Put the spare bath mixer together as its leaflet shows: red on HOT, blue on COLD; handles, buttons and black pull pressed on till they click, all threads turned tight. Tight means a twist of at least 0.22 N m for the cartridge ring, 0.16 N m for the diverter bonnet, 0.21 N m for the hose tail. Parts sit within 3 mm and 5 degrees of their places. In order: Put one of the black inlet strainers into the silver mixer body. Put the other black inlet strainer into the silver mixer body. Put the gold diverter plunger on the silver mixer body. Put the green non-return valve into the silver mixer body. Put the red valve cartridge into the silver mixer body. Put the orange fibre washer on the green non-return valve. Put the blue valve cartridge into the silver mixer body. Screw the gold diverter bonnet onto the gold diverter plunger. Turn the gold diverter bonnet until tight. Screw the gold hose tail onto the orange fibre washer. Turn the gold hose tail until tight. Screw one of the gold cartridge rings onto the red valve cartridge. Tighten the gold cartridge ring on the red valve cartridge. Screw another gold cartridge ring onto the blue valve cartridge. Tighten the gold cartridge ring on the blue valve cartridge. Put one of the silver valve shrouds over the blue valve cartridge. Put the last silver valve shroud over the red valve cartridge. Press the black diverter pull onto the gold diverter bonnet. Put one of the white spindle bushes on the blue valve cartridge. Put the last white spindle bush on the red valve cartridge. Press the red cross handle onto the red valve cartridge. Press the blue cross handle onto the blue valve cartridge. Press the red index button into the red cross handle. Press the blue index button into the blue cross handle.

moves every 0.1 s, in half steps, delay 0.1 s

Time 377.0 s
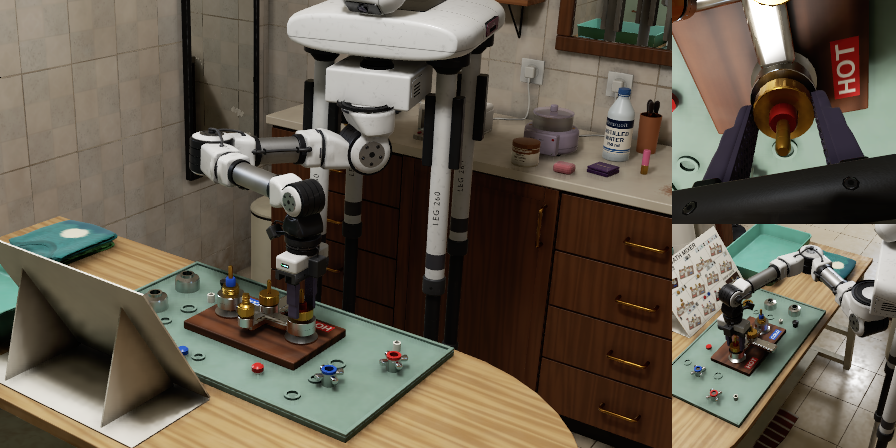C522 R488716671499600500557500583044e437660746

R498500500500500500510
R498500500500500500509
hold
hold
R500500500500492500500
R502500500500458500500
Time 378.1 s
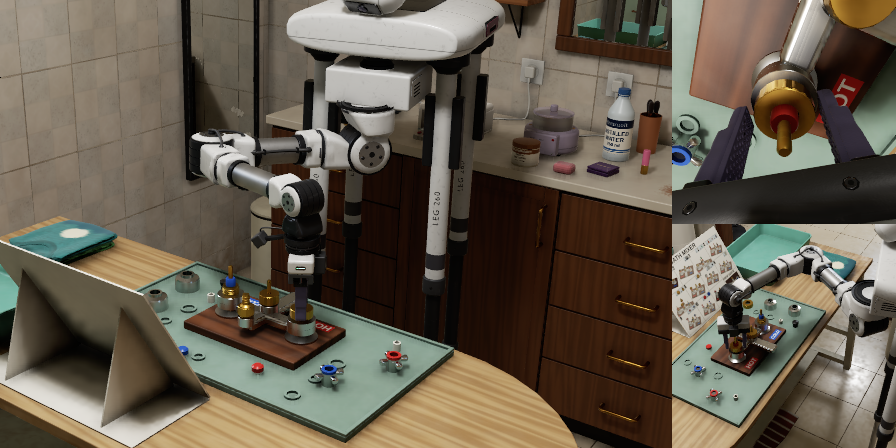C522 R488716671500600501483499599053e437660745

R500500500500400502500e500512498
R500500500500400500500
R500500498500400500500
R500500500498400500500
R500500500498400500500
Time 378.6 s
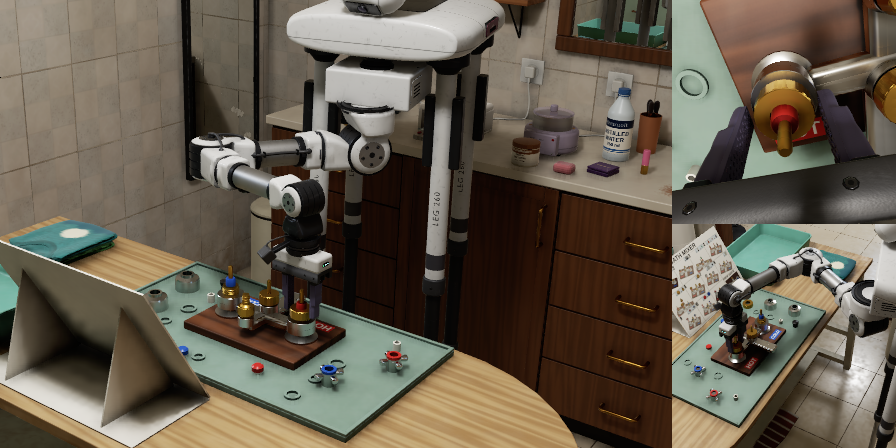C522 R488716671499600501411499545053e437662745

R500500500500400500500
R500500500500398500500
R500500500500406500500
R498500500500442500500
R500500500500478500500
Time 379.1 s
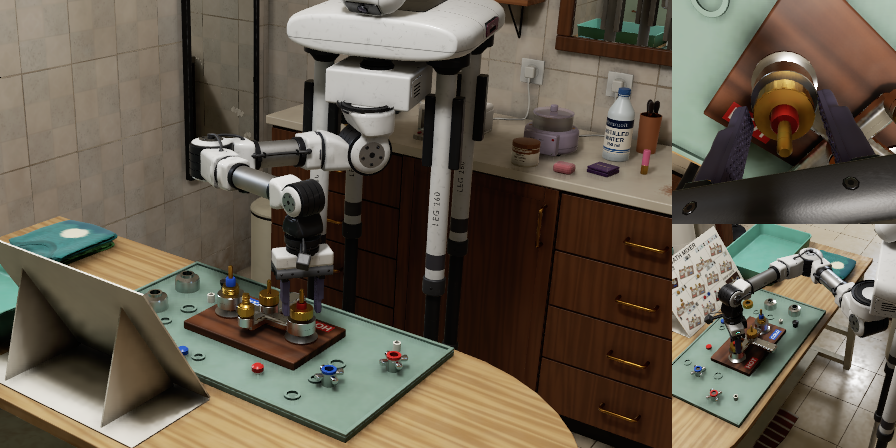C522 R488716671499600501408500460053e437663745

R500500500
R500500500500500500480
hold
hold
hold
hold
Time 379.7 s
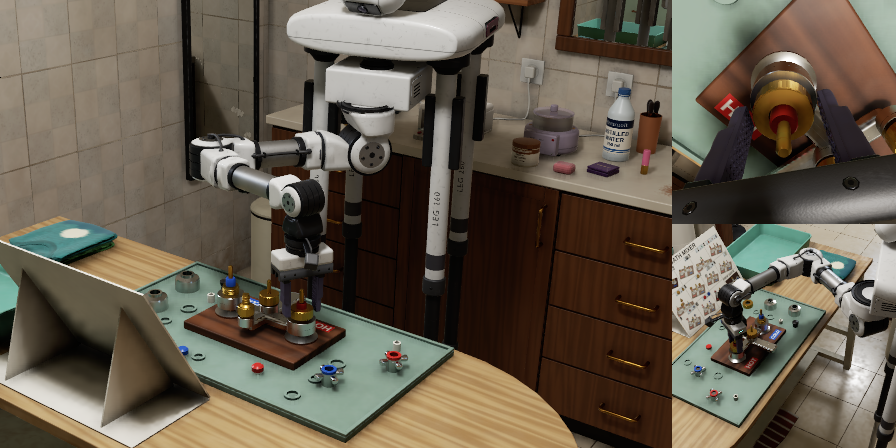C522 R488716671500600501410500456044e437663745

hold
R500500500500508500500
R500500500500546500500
R500500500500584500500e500500500
R500500500500602500500
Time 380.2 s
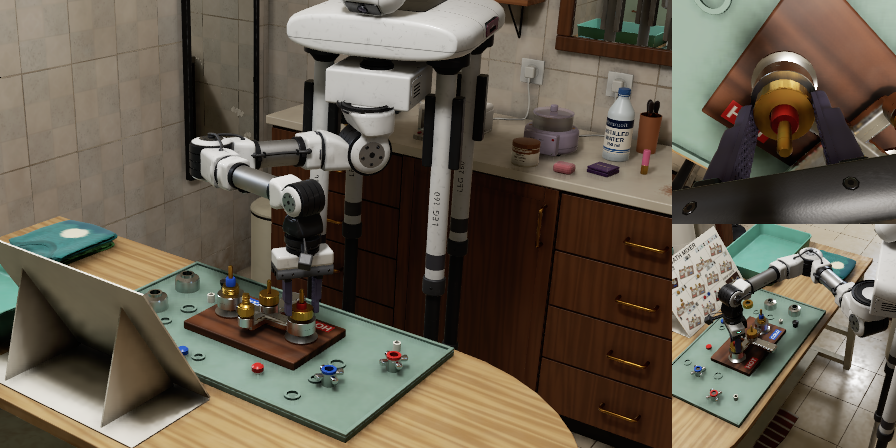C522 R488716671499600501402500478043e437662745

R500500500500606500500
R500500500500608500500e500498500
R500500500500608500500
R500500500500608500500
R500500500500606500500
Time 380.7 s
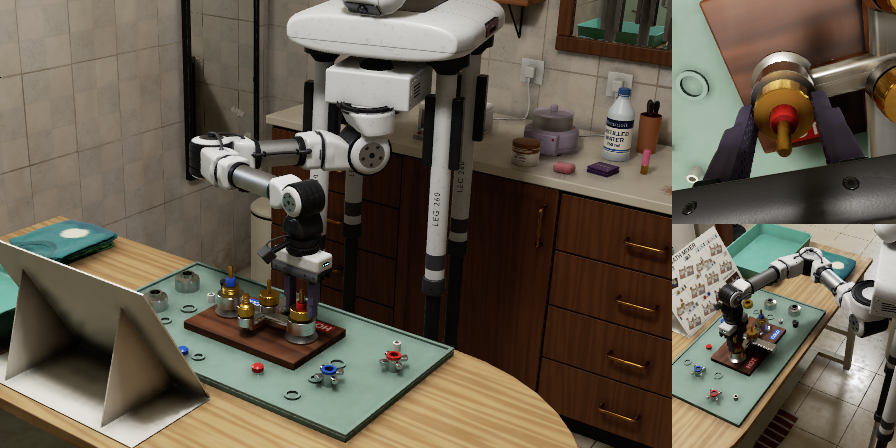C522 R488716671499600501428499569043e437662745

R500500500500594498500e500502500
R500500500500580498500
R500500500500574500500
R500500498500568500500
R500500498500542500500
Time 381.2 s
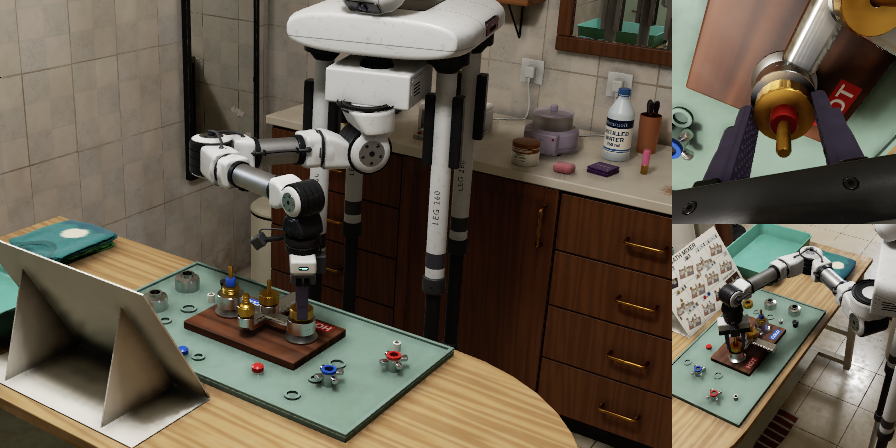C522 R488716671499600500499500600043e436661745

R500500498500518500500
hold
hold
R500500498500504500512
hold
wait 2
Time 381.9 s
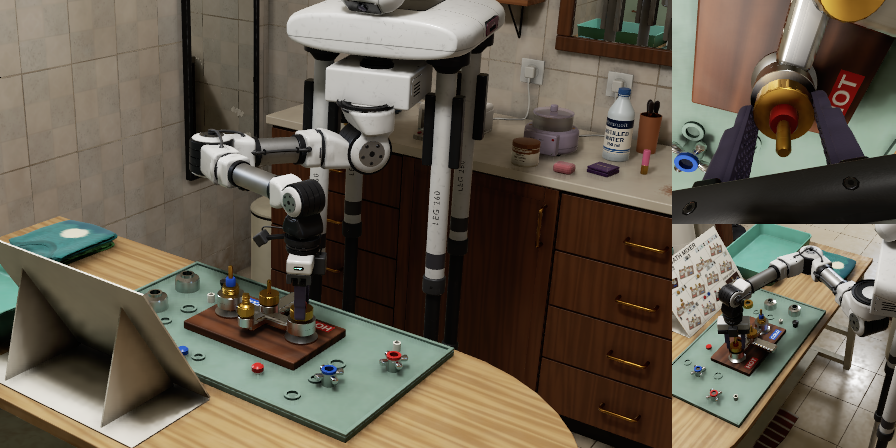C522 R488716671499600501510499600044e437660745

hold
hold
R500498502500502500500
hold
R500500500
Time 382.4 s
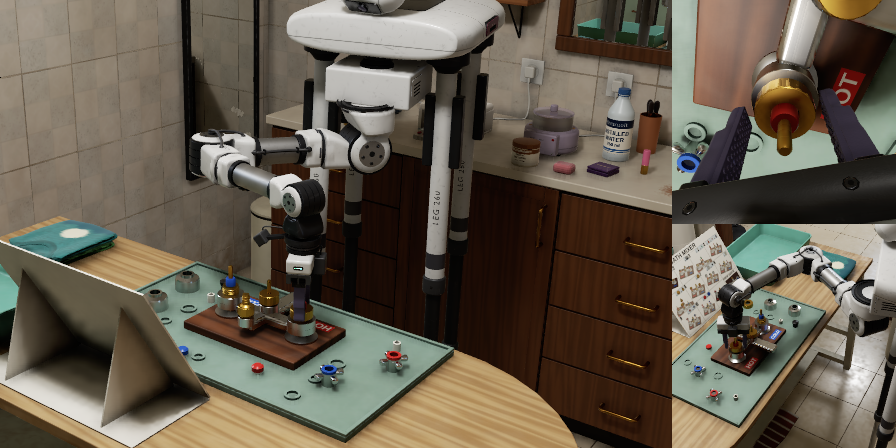C522 R488716671499600501512500599056e437660745

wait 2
R500478500
R500452500500498500505
R498424502500486500500
R490412501500472500500
R460426505500450500500e495478522
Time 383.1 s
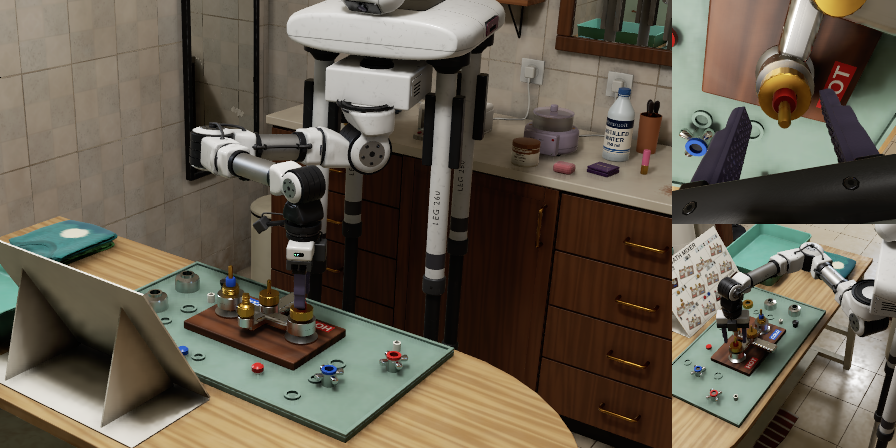C522 R487707671499600501508500600056e437655745

R427452511500432500500e487482543
R407478516500424502500e484478557
R399494517498422502500
R395502517498422502500
R393506517500422502500
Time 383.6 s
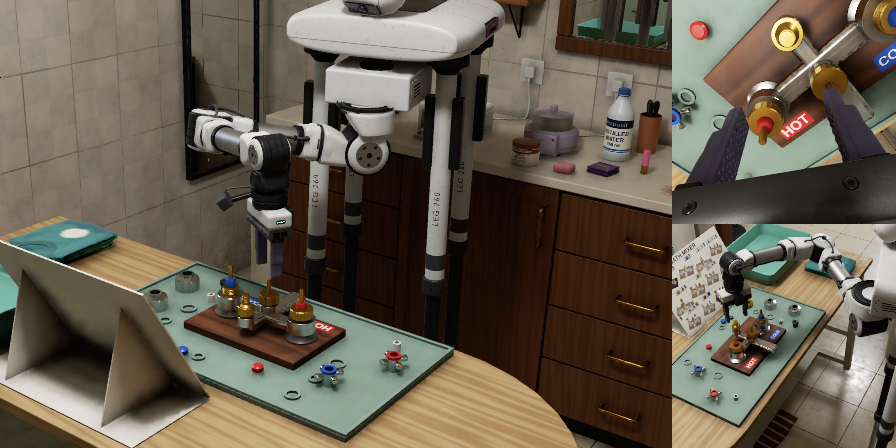C522 R466695674499600500444500583061e433652759

R395510515500422502500
R399518517500422502500
R401528515500420502500
R403538515500420502500
R403542515498422504500
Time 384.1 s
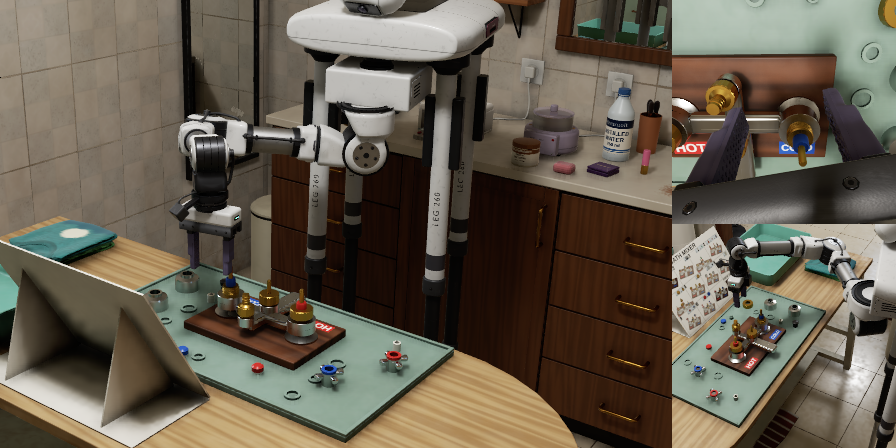C522 R441699678500600500405500532061e431657767

R403544515498422504500
R403544515500422502500
R407546514500422502500
R417554512500424502500
R433560512498430504500
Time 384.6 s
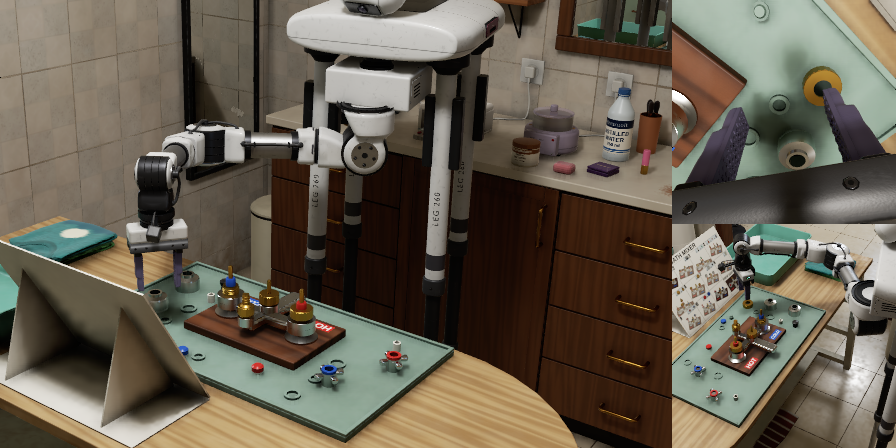C522 R415712682500600499408500461061e430663772

R459556507498454502500
R482544503500478502500
R496526500500492502500
hold
R500500500500500500500
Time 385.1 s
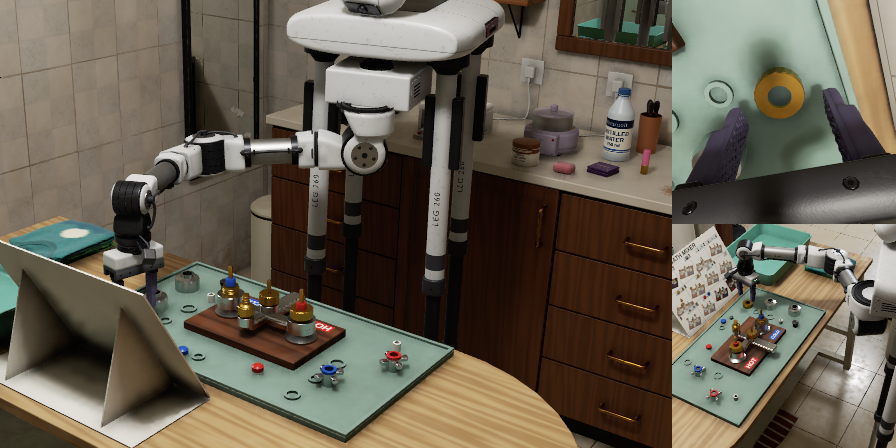C522 R405724684500600499428499430061e430669773

hold
R500502500
R502514502504500500500
R504528504506500500500
R504532504
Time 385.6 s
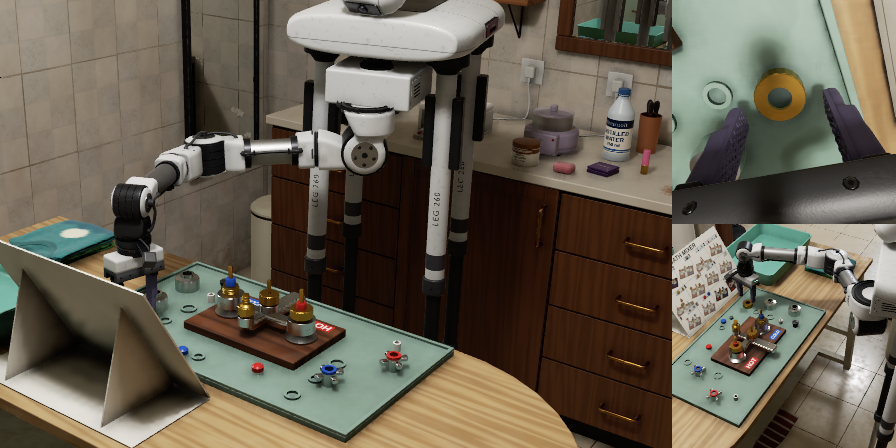C522 R406727685500600501428501430061e430670772

R502530502
R500524502
R500518500
hold
R500502500
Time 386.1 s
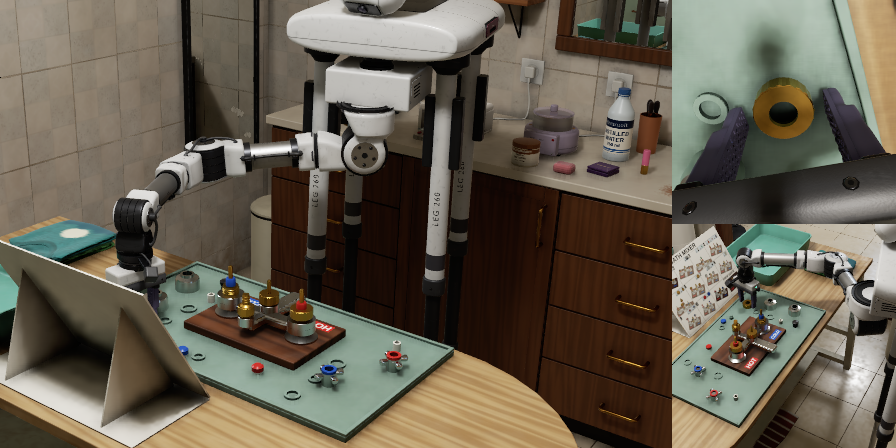C522 R406733685500600502428501430061e430672772

R500500500500500500471
hold
hold
hold
hold
hold
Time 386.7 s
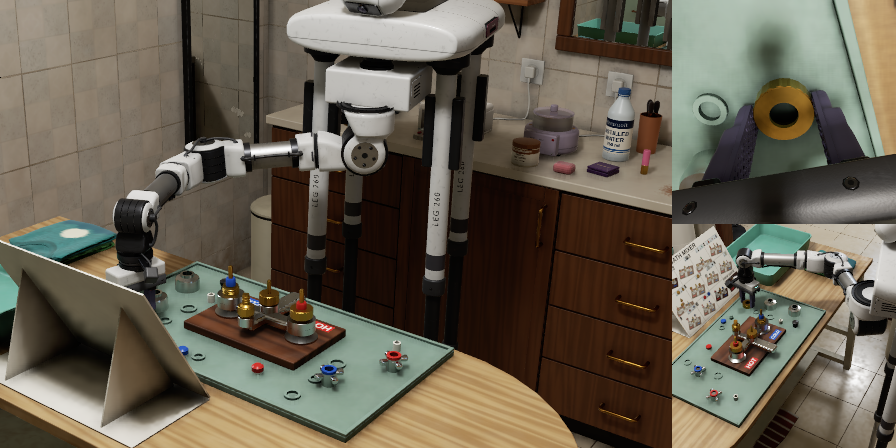C522 R406733685500600502428501430044e430672772

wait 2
R508478503500486500500
R518456505500468500500
R537440511502438500500
R559436516502408500500
R571434519502394502500
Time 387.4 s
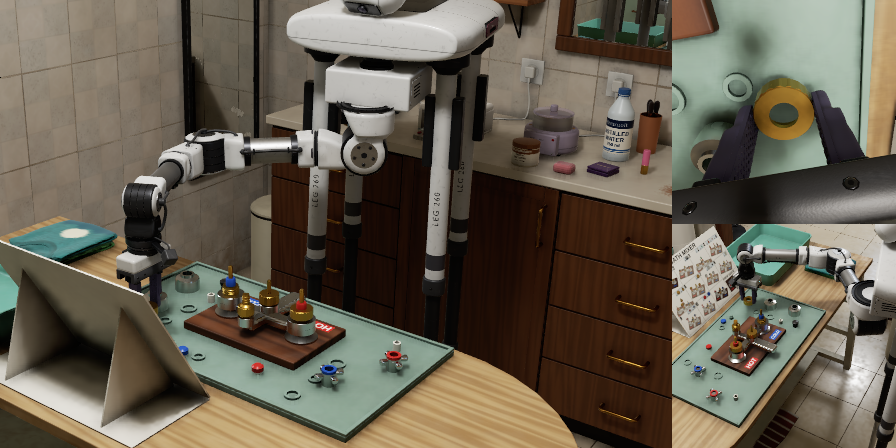C522 R412723686499600502456501410044e430668774

R577434521502390500500e498476526
R579436519502390500500
R577438519500390500500
R579440521502388500500
R579438521502388502500e505452516
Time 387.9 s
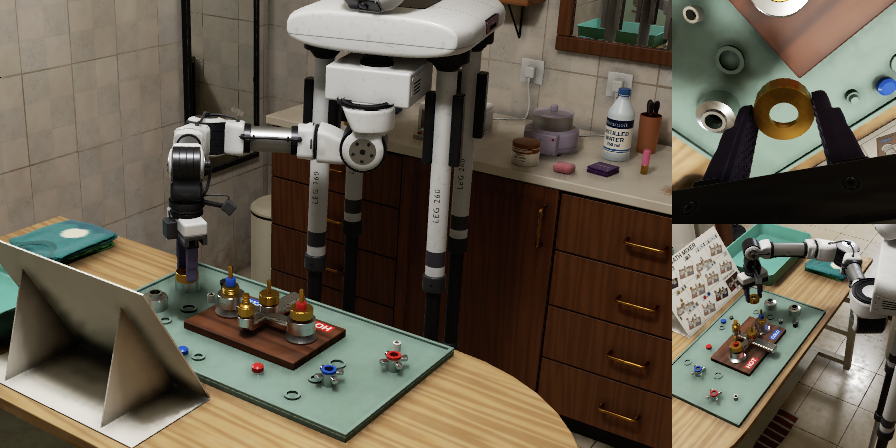C522 R434704692497600500562502422044e430659782

R583448522500392502500e507450513
R581464519500400500500
R557494514500426498500
R532522508502456498500
R512522503500480500500
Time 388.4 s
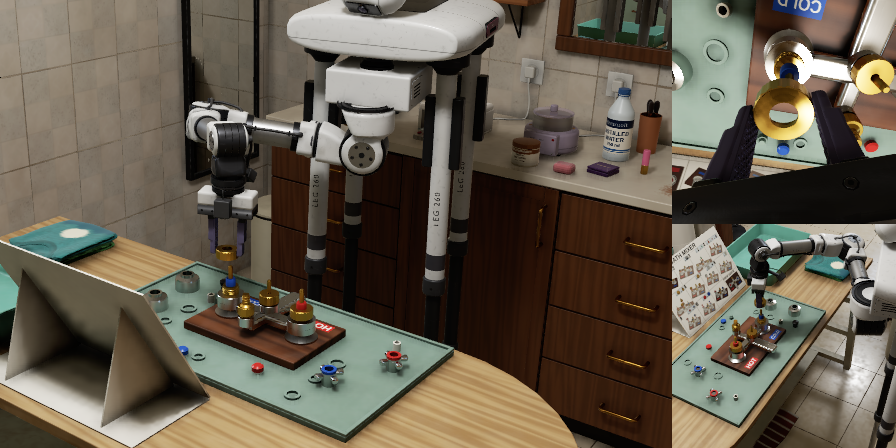C522 R450698697498600498599502484044e430653784

hold
hold
hold
R500522500502500498500
R500544502
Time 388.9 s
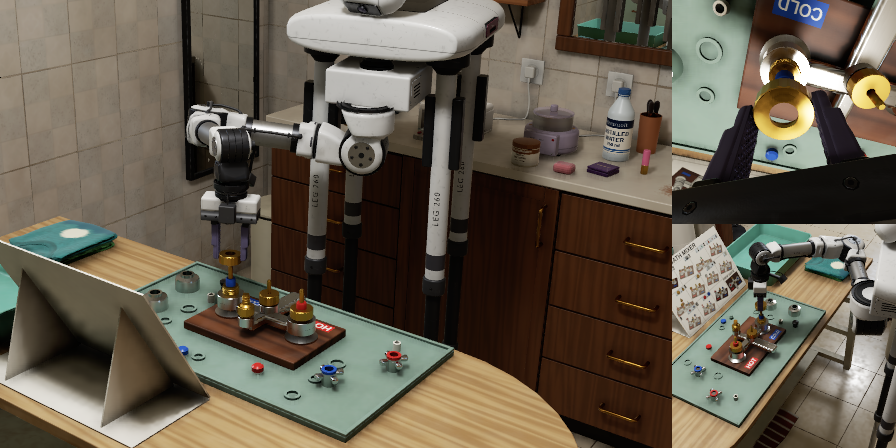C522 R451701697498600499599502489044e430656785

R500552500502500498500
R500548500502500498500
R500536500
R500526502
R500520502502500500500
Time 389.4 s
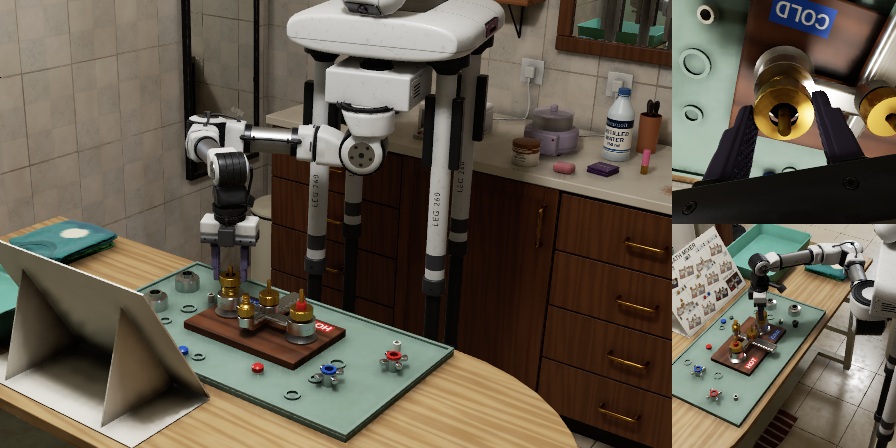C522 R451713697499600500599501490044e430662785

R500518500
R500512500
hold
hold
R502506500
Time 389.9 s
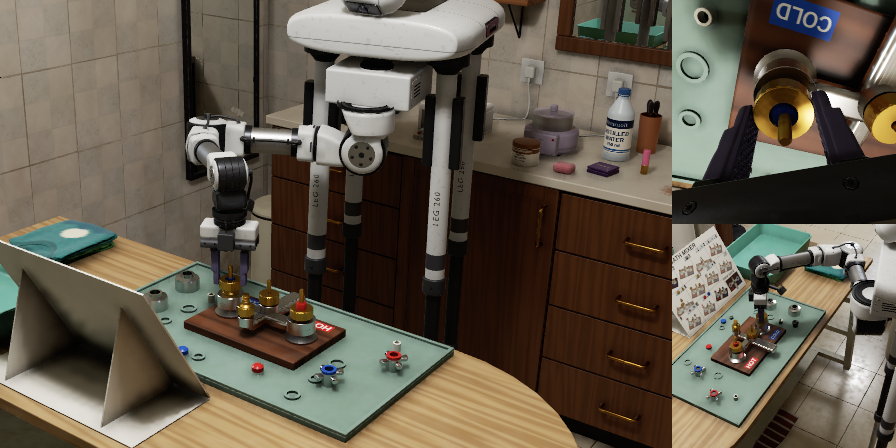C522 R451714697499600501599501489044e430662785

R502502500
hold
hold
R502496498
R502490498
R500494500
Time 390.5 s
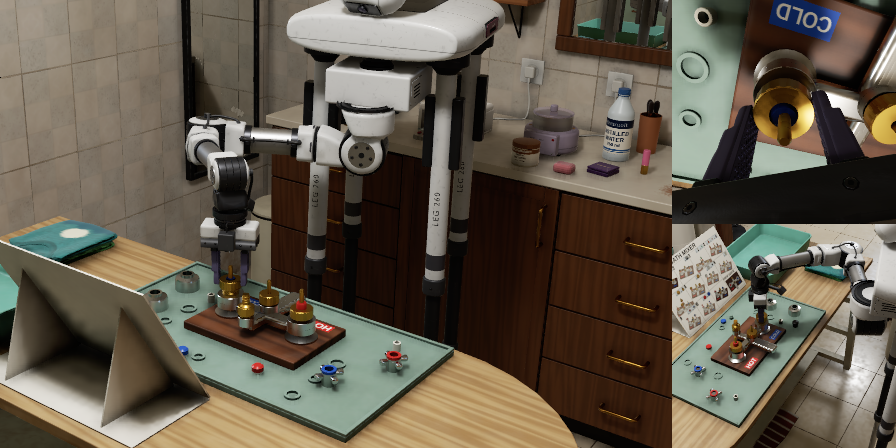C522 R451714697499600501599501490044e430662784

R500504500
R500512500
R500514500
R500508500
hold
